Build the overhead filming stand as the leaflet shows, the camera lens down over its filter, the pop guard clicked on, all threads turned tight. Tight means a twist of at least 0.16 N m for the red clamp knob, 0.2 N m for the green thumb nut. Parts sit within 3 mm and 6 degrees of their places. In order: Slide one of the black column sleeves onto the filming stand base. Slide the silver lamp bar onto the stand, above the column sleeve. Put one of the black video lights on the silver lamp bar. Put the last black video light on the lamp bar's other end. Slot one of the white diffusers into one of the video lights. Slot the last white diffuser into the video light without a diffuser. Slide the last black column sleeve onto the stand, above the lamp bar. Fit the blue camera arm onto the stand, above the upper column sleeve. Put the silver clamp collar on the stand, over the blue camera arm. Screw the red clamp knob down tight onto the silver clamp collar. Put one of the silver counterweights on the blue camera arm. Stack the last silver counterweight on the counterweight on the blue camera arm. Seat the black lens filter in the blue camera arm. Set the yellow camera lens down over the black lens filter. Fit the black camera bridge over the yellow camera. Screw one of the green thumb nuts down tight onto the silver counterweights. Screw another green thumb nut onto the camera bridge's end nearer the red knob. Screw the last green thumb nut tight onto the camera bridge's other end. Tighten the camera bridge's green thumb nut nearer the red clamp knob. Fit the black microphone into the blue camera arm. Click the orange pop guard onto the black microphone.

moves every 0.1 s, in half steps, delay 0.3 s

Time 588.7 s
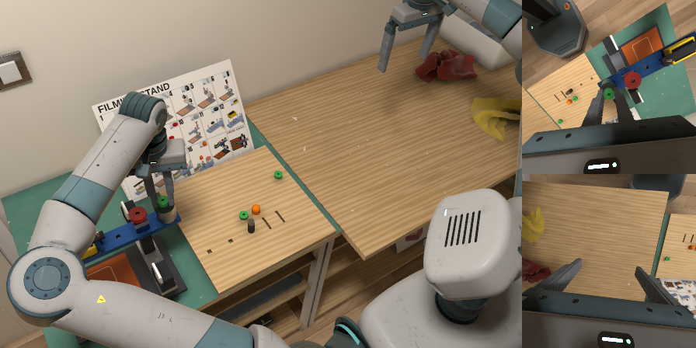C550 R598696517500600500410500455128e654651457 L448715411500600500400500502024e425659330

L501500497499630498500
L499500498499630498500e497514508
L499500498500630500500
L499500498500630500500
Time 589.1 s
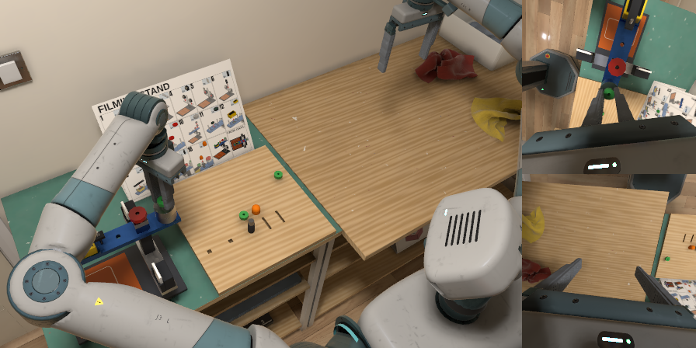C550 R598696517500600500411500455128e654651457 L448715411500600500430500572024e424662331

L499500498500630500500e498518510
L501500497500630500500
L501500497500630500500
L501500497500630500500e498514510
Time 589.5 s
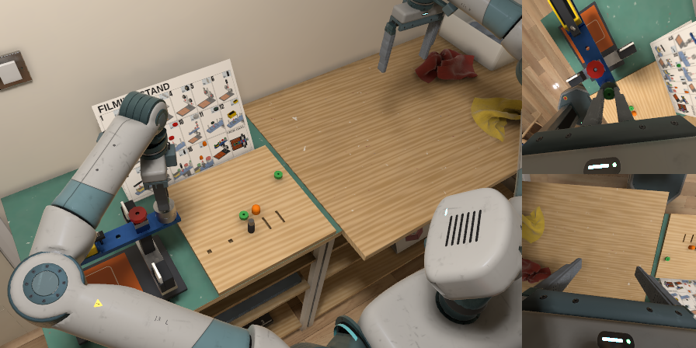C550 R598696517500600500411500455128e654651457 L448715411500600500501500600024e423665331

L499500498500630500500
L499500498500630500500
L501500497500622500500e498516512
L501500497500586500500
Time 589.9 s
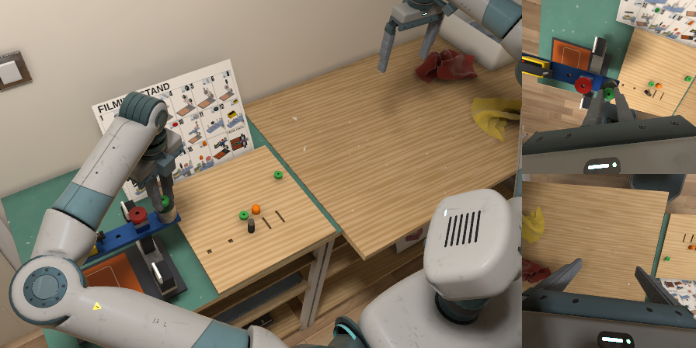C550 R598696517500600500411500455128e654651457 L448715411500600500571500570024e422667332

L501500497500546500500
hold
hold
hold
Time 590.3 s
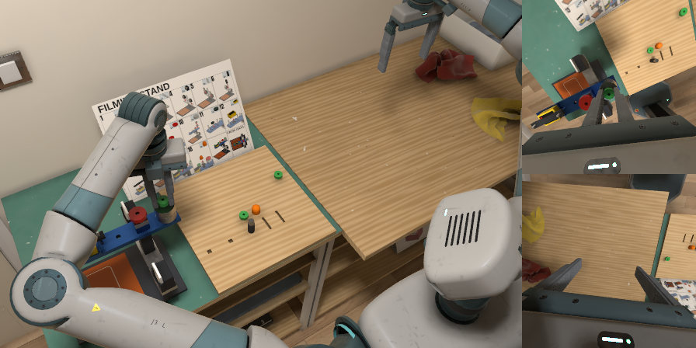C550 R598696517500600500411500455128e654651457 L448715411500600500599500514024e422669333

L499500498500486500511
L499500498500468500500
L501500497500430500500e503490503
L502498499500396500500
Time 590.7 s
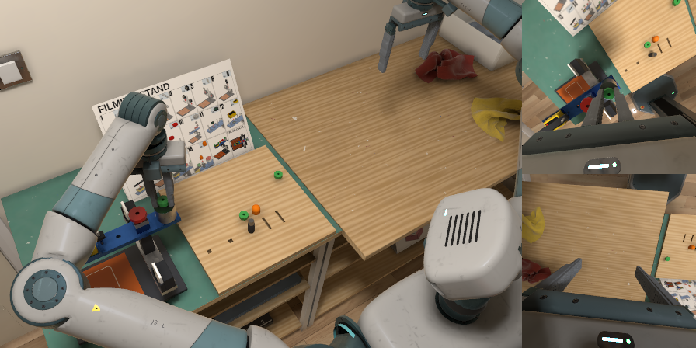C550 R598696517500600500411500455128e654651457 L448715411500600500599500510024e422670333

L504496498500374500500
L502498499500364500500e505482502
L501498497500362500500
L501498497500360500500
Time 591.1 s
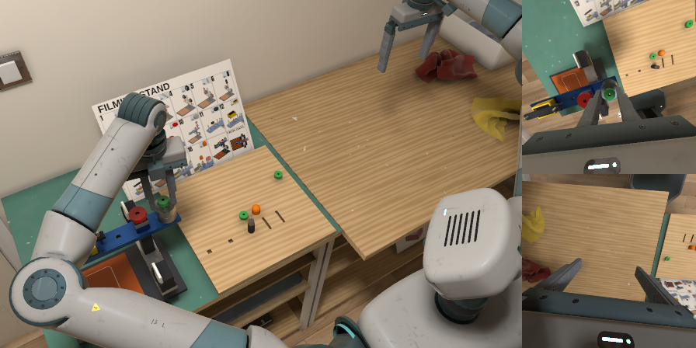C550 R598696517500600500411500455128e654651457 L447715411500600500585500552035e422668332

L501498497500362500500e507480501
L501498497498362501500
L501498497498362501500
L502496499500360500500e506484504
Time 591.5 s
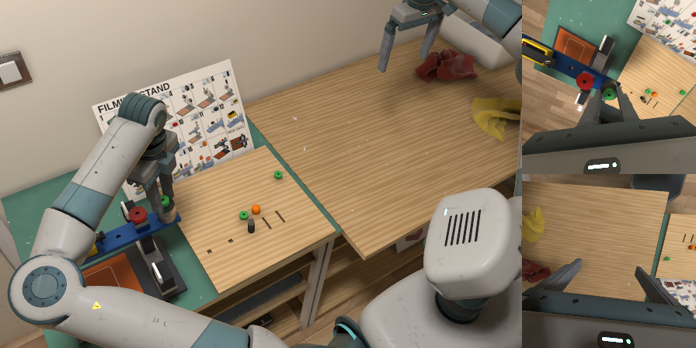C550 R598696517500600500411500455128e654651457 L447715411500600500519500598035e423665331

L502498499501360502500
L502498499500362500500e507480501
L501498497500362500500
L501498497500362500500e508478499
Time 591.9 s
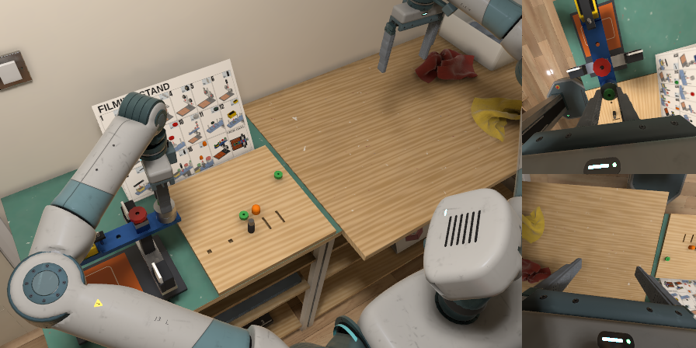C550 R598696517500600500410500455128e654651457 L447715411500600500440500580035e424662330

L501498497500360500500
L501498497500360500500
L501498497500360500500e509478501
L501498497500362500500
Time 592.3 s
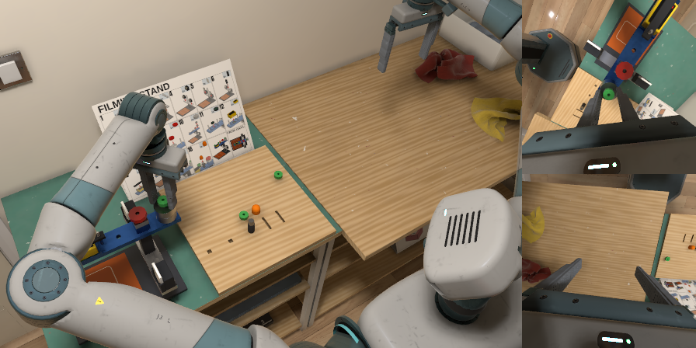C550 R598696517500600500410500455128e654651457 L447715411500600500400500510035e425658329

L501498497500362500500
L502498499500362500500e510476502
L502498499500362500500
L502496499500368500500
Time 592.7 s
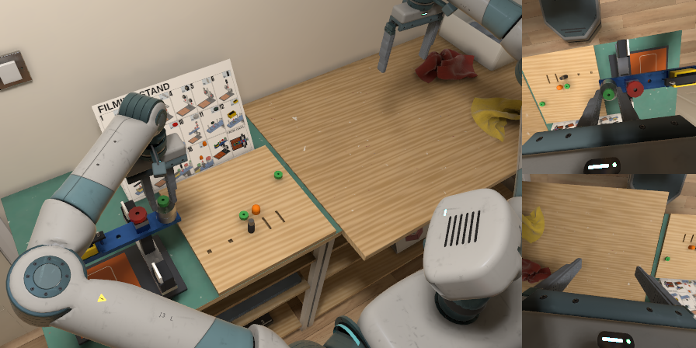C550 R598696517500600500411500455128e654651457 L447715411500600500426500433035e426655329

L501498497500408500500
L501498497500452500500
hold
L501498497500496500465
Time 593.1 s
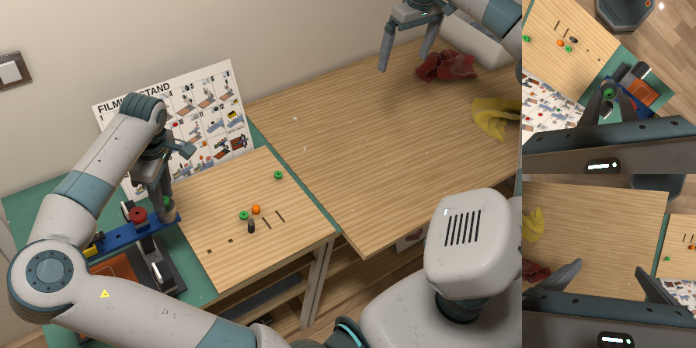C550 R598696517500600500411500455128e654651457 L448715411500600500498500400035e427651328

hold
hold
hold
L501498497500508500500
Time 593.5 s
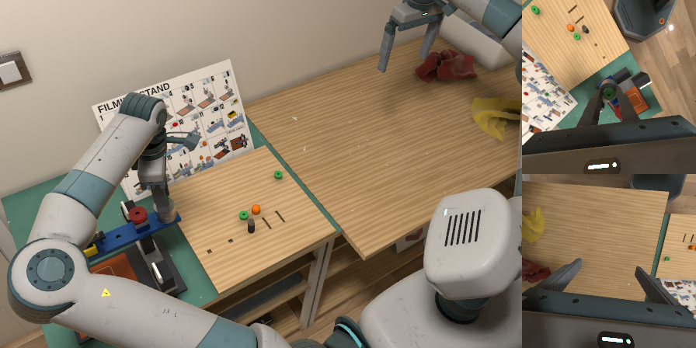C550 R598696517500600500411500455128e654651457 L448715411500600500510500401024e428651328

L501498497500546500500e500504504
L501498497502588499500
L501498497502618499500
L501498497500630500500e493522509
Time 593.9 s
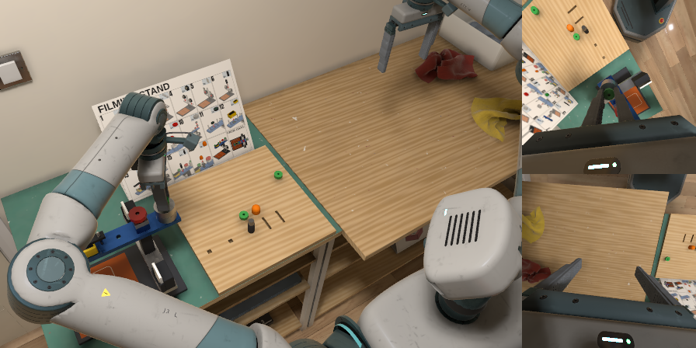C550 R598696517500600500411500455128e654651457 L448715411500600500503500400024e427651328

L502500499500632500500
L502500499500634500500
L502498499500634500500e493520509
L501498497502634499500
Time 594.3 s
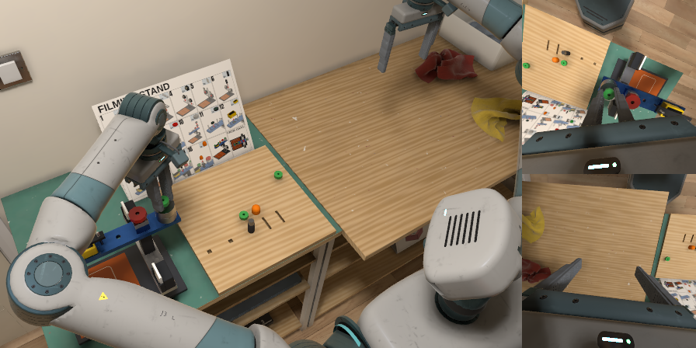C550 R598696517500600500410500455128e654651457 L448715411500600500435500424024e426654329

L501498497502634499500
L501498497502634499500e495520509
L502500499500634500500
L502500499500634500500
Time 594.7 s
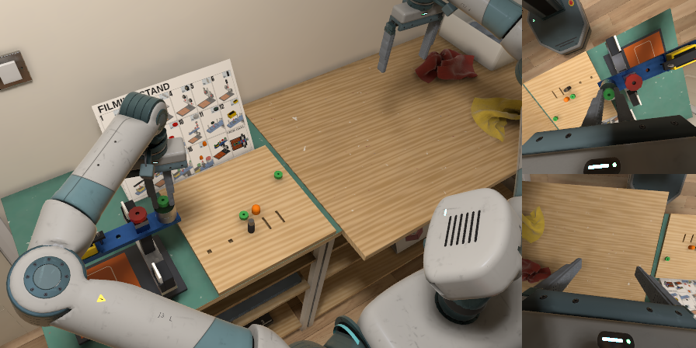C550 R598696517500600500411500455128e654651457 L448715411500600500400500494024e425658329

L501498497499634498500e496518510
L501498497499634498500
L501498497499634498500
L501500497500634500500e496518510
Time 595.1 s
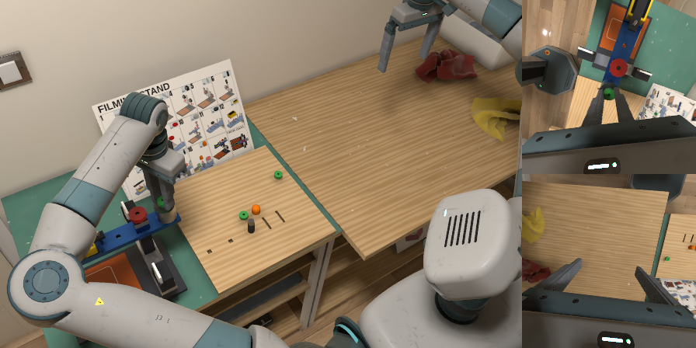C550 R598696517500600500410500455128e654651457 L448715411500600500427500568024e424662331

L501500497500634500500
L501498497500634500500e497514508
L501498497500634500500
L501498497500634500500e498516512
